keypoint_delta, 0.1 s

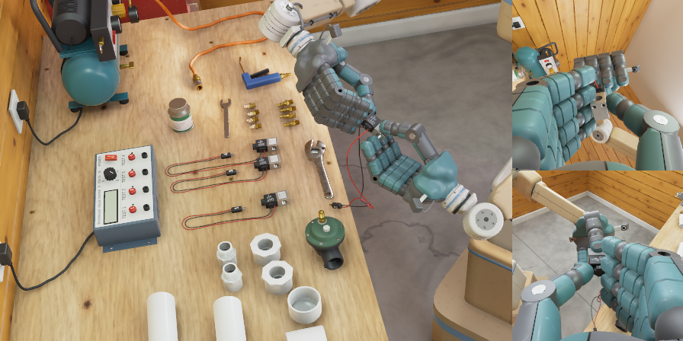R 93 1151 1374, 59 48 -65, -69 -13 -71, 10, tips 0 -20 180, 43 16 183, 14 16 183, -14 16 183, -43 16 183. L 137 1188 1321, -69 -43 58, 48 -87 -7, 12, tips 0 24 179, 43 -14 183, 14 -14 183, -14 -14 183, -43 -14 183. Camera 2359, -8 69 72, 99 11 0

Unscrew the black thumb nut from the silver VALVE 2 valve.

R500500500497499498503501504t500503499i500498499m500499499r500499499l500498499 L500499501493511500505490499t500473489i500512495m500515494r500517492l500512495
